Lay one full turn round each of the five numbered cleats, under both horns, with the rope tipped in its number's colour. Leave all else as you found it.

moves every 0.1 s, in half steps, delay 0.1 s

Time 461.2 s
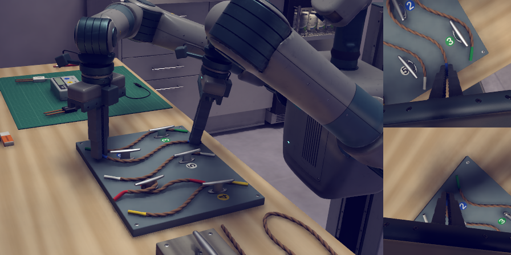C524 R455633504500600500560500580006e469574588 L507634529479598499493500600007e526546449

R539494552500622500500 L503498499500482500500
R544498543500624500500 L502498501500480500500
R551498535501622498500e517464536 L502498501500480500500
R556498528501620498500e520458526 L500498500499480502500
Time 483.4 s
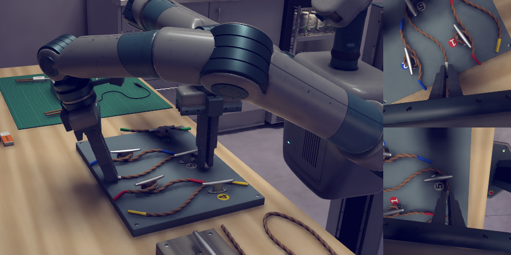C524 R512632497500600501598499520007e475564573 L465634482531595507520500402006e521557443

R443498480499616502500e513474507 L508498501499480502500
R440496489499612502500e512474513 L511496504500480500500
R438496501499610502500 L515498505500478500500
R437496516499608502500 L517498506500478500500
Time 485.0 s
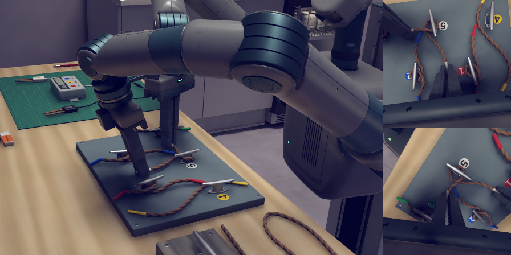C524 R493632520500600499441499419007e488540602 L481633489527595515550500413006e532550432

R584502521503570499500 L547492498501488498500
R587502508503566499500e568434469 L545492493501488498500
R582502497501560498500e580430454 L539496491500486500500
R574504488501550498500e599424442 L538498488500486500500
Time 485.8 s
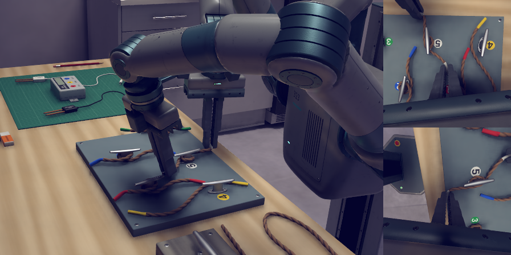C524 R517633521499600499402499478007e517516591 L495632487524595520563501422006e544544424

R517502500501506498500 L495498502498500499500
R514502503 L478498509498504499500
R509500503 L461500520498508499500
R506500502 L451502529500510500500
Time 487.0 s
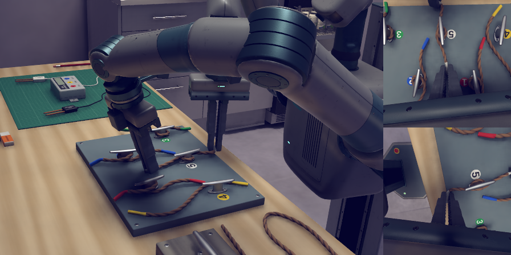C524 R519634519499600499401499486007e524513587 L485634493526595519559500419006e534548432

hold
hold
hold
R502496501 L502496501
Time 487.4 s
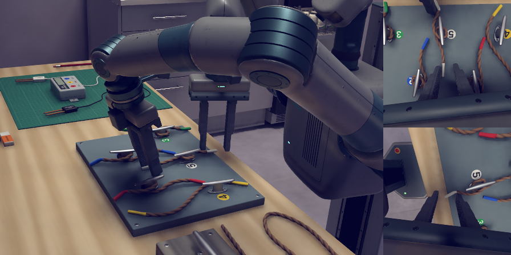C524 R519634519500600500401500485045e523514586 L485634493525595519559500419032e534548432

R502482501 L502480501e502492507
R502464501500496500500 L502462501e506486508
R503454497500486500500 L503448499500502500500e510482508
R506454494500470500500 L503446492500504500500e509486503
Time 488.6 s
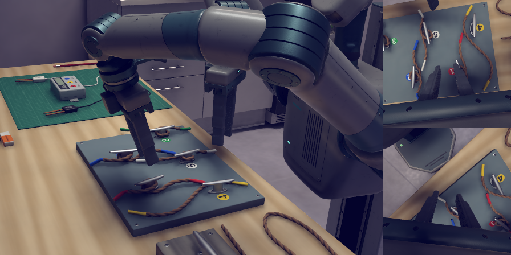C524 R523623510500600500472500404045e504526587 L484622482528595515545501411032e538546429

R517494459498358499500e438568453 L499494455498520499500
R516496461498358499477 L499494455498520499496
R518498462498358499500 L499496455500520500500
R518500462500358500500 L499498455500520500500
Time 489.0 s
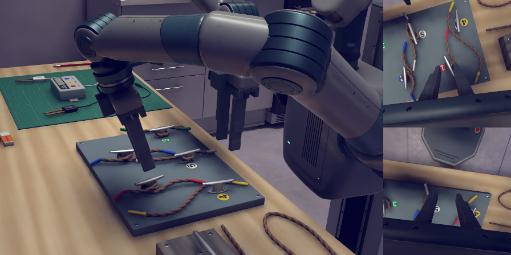C524 R525622502500600500555500416036e493537578 L483621474529595511534500406028e538548426

R519502460500358500500 L498502453500520500500
R517504459500358500500e465574437 L500502453500520500500
R519506460500358500500e472572437 L499504455498520499500
R518506462500358500500e478572437 L499504455498520499500
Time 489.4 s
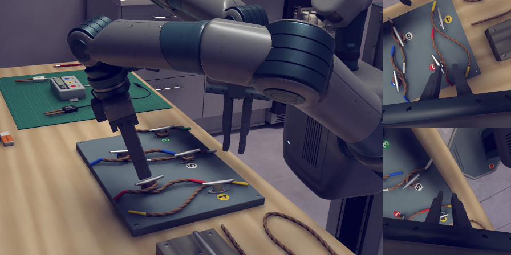C524 R528622495500600500599500487022e485550568 L483621465530595508522501402028e539551423

R518508462500358500500e480574438 L498508457498520499500
R516508461500358500500e485572440 L499508455500520500500
R515510463500366500500e491568442 L498508457500520500500
R516508467500378500500e495560449 L499508461499518502500
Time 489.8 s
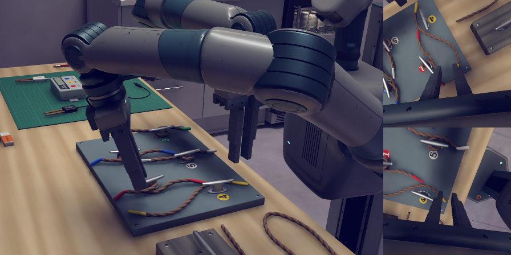C524 R531624488500600500574500567022e482562556 L482623457531595504510500401028e539553420

R513506477500406500500 L499506472499514502500
R509504486500436500500 L500502483
R505502493500466500500 L501500492498504499500
L501498498498502499500
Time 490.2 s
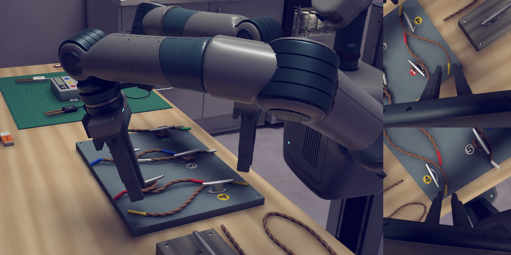C524 R533625483500600500522500598022e482570549 L482624451531595501501501400028e540555418

hold
hold
hold
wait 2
R501498504 L501498504
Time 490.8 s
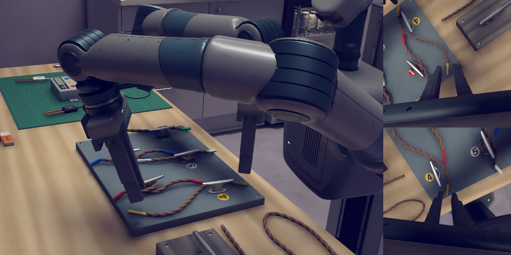C524 R533625482500600500516500599022e482571548 L482624451531595500500500400028e539555418

hold
hold
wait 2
R500518500 L499516502500496500500e493506502
R500536500 L499536504500494500500e490514499
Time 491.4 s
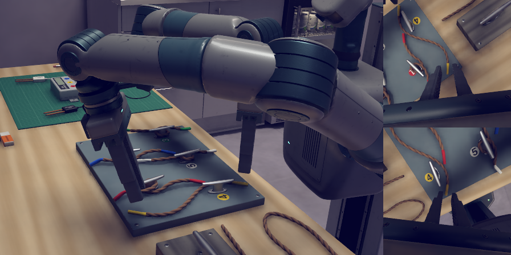C524 R533625483500600500516500599022e482571548 L482624451531595500500500400028e539555418

R500546500 L499546504500494500500
R500542500 L499542502
R501530503 L501530503
R501520503 L501520503
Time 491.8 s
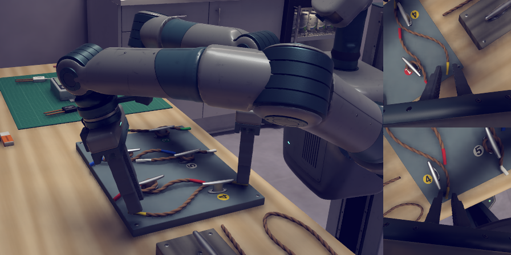C524 R532632482500600501516499599022e481575547 L481631451532595501503500400028e538557418

R501510503 L501510503
hold
hold
R501498503498498499478 L501498503500500500472
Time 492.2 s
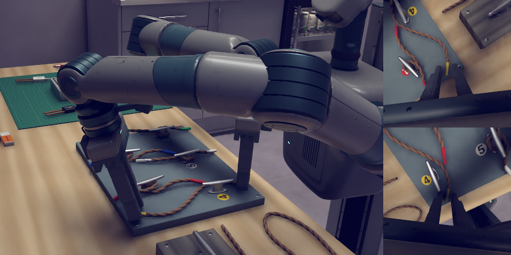C524 R533635482500600500516500599022e480577547 L481634451531595501503500400028e538559417

hold
R501498503500500500500
hold
hold
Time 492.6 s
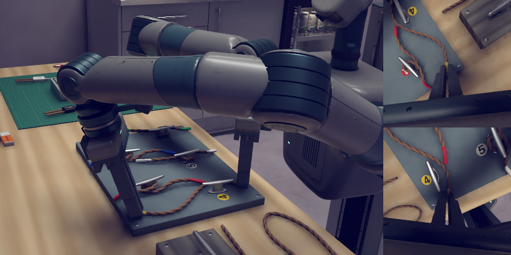C524 R533635482500600500515500599006e480577548 L481634451531595501503500400006e538559417

hold
hold
R503496499500508500500 L501496503500498500500
R505494493500518500500 L501496503500496500500
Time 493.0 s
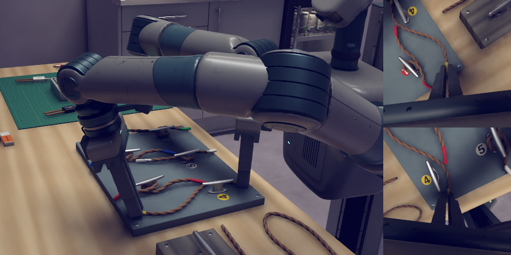C524 R533635482500600500516500599006e480577547 L481634451531595501503500400006e538559417

R507490481500538500500 L502496501500494500500
R508488471497556501500 L502498501500492500500
R504488459497582501500 L502498501500490500500
R497488448497600501500 L499498502500486500500
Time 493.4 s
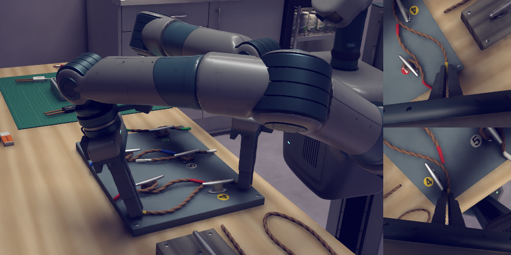C524 R534634479500600501540500592006e482574545 L481634451531595503507501400006e538559417

R485490446500614500500 L500498500499484502500
R475494444498620499500 L502498501499482502500
R464496451497622501500 L502498501500482500500
R458498457497622501500 L502498501500482500500
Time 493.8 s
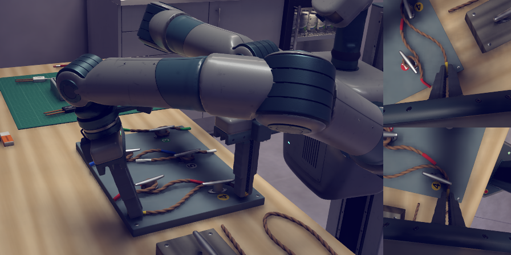C524 R531632469500600501589499546006e487568542 L481634451531595506517501401006e539559416

R452498468499620502500e520468499 L502498501500482500500
R448498473499618502500 L504498501500482500500
R443496482499616502500 L508496503500482500500
R439496491497614501500 L511496506500480500500
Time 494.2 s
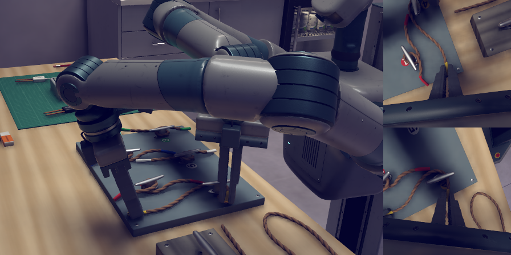C524 R522632463500600501597500476006e491563541 L481634451530595509527501404006e540559415

R437496505497610501500 L514498507498478499500
R438496518497608501500 L517498510500478500500e513490492
R442494532499604502500 L522498510500480500500
R447494543499602502500 L524498511500482500500
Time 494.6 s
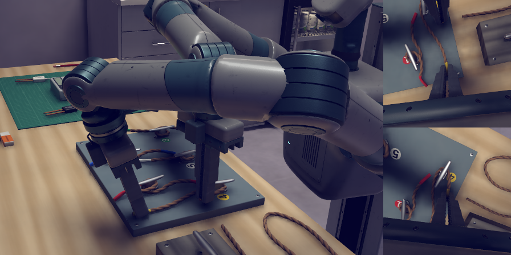C524 R511632463501600500561500421006e491558545 L484634452529595513539500408006e543558413

R459496555499598502500 L526498511500486500500
R468498565500594500500 L525498513500490500500
R481498572500590500500 L528496516500492500500e516506485
R494498576500588500500 L534494518e517516476
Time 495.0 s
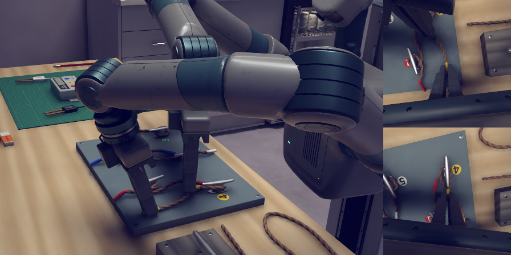C524 R504632473500600499506499400006e490551554 L488634453527595515547500412006e547556411

R508498577502586501500 L539494520500496500500e519514477
R524498576502582501500 L544492520
R538498571502580501500 L544492520500496500500
R554500564500576500500e544438533 L543492517500496500500
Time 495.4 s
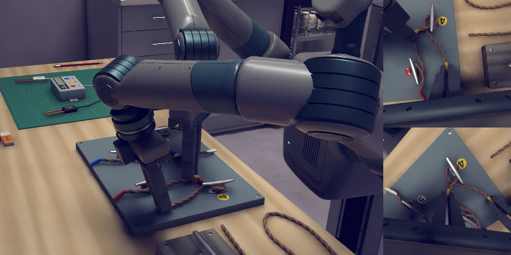C524 R506632485500600499456499410006e492543565 L494633456527595516549500413006e551557407

R567500551501574498500e553438517 L544492514500492500500
R578500538501572498500e577430500 L547492506500490500500
R583502523501570498500e605424480 L547492500500488500500
R586502509503566499500e630422464 L544494495501488498500
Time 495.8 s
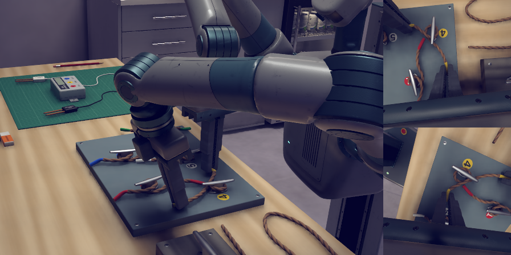C524 R517632493500600499421499439006e501531570 L502632458526595517553500415006e556555404

R580502497501558498500e636434453 L541494493500486500500
R572502490501552498500e619454453 L537496492501486498500
R559504485500542500500e589472458 L532496492500486500500
R547504483500532500500e571484462 L526498492499488497500
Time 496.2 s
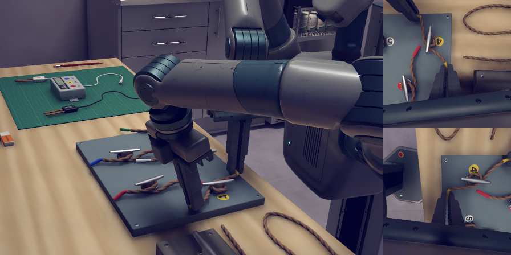C524 R530633492499600500404499470006e525518563 L509632456525595519560501420006e563555401

R533502486501522498500e554490468 L518498496498490499500
R525502490499514497500e538496477 L511496498
Re517500487 L494496504500500500500
L477498511500504500500
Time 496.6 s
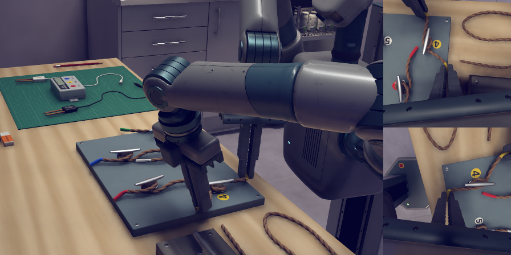C524 R535634489499600499401499485007e537515558 L512632455524595520565500424006e568555398

R508500503 L458500521500508500500
R504500501 L449502529500510500500
R502500501 L454508534500510500500
R500498500 L463512533
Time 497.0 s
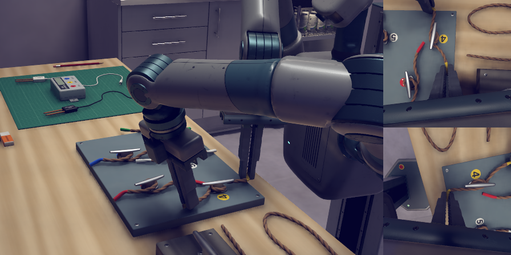C524 R535634488499600499401499485006e538515558 L504632458525595519561500421006e561555402

L479510524499504502500
R502498501
L499500504
hold
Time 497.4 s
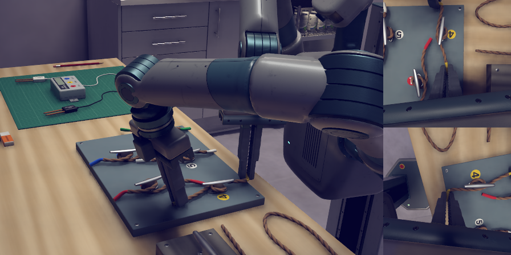C524 R535634488500600499401499485006e537515557 L501634462525595519559500419006e555555406

hold
R501498503501500498539 L501498503500500500526
hold
hold
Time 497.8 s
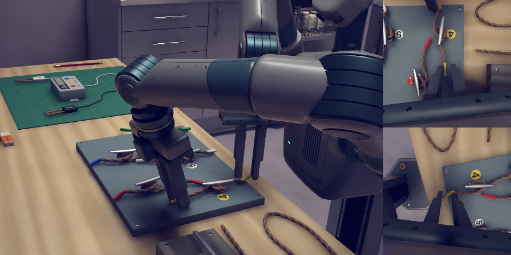C524 R535634488500600500401500484039e537515557 L501634462525595519559500419032e555555405

hold
R501496503 L501496503
R501482503 L501482503
R501464503 L502462501
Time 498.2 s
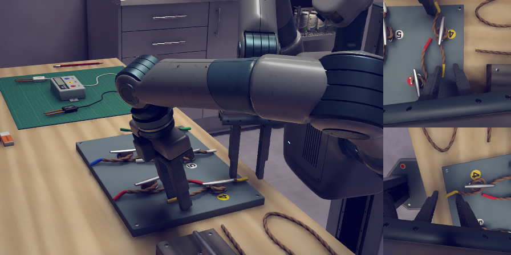C524 R535634488500600500401500484045e536516557 L501634462525595519559500419032e555555405

R499442508 L501438496497500503500
R497430514 L500422487495500507500
R493422519 L499416480492500510500e531462509
R492420523500500500540 L499416474492500512540e533462510
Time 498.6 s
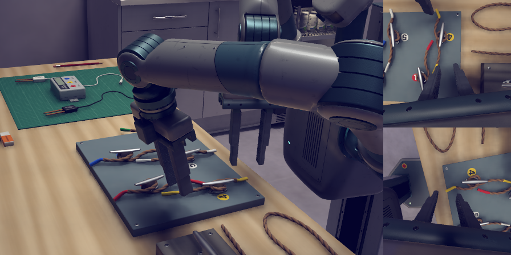C524 R534624489500600499401500484045e537513562 L500623460523596517559501419032e557552406

R489416524500500500540 L499414472490500511540e534462512
R489410524500500500540 L499412472492500512540e532466511
R490410522502500501540 L500410477492500510540
R493416519502500501525 L499418480493500508535
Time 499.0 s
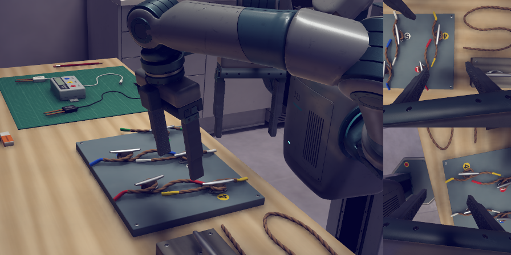C524 R532609493500600499401500484118e538510571 L500609455516598512559501419108e564545408

R495444513 L500444487
L500472494497500503500
hold
hold
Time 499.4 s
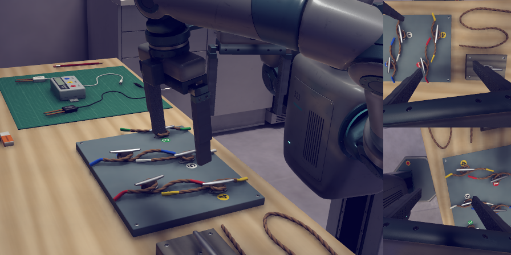C524 R531600495500600500401500484128e539509576 L500600453513599510559501419128e567541409

hold
hold
hold
hold
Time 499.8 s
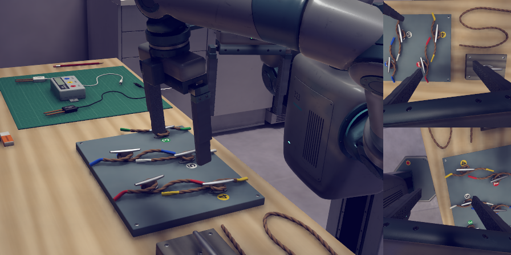C524 R531600495500600500401500484128e539509576 L500600453513599510559501419128e567541409

hold
hold
hold
hold
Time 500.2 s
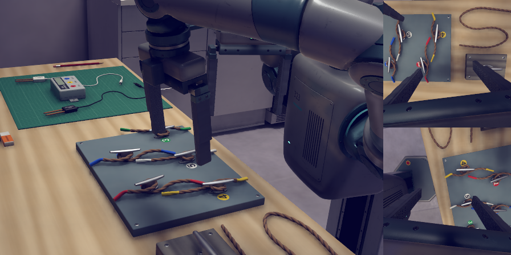C524 R531600495500600500401500484128e539509576 L500600453513599510559501419128e567541409

done
